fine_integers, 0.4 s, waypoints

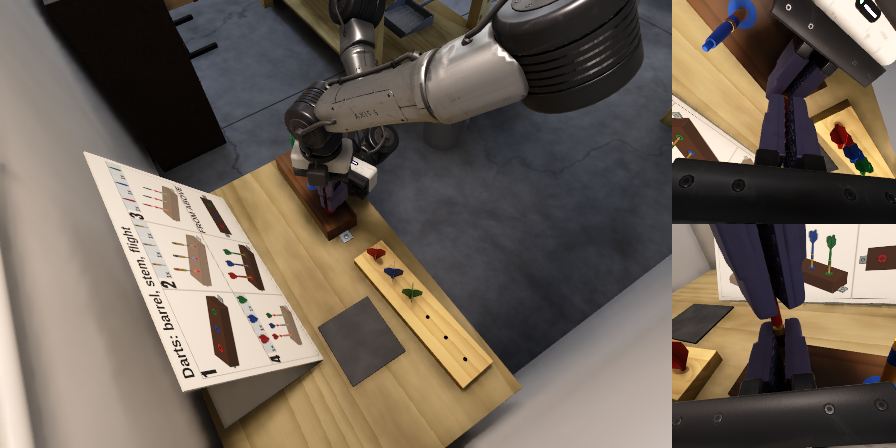R 517 192 69, 91 40 0, 40 -91 0, 7. L 518 192 123, -1 -1 -100, -75 66 0, 5. Camera 687 592 702, -21 -47 -86, -86 50 -6
51732,19180,6902,-19964,-4224,-19896,691,51810,19198,12300,12872,-28534,40,468

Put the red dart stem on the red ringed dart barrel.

51692,19136,6891,-19941,-4201,-19902,30,51800,19249,12195,-1870,-31299,41,49
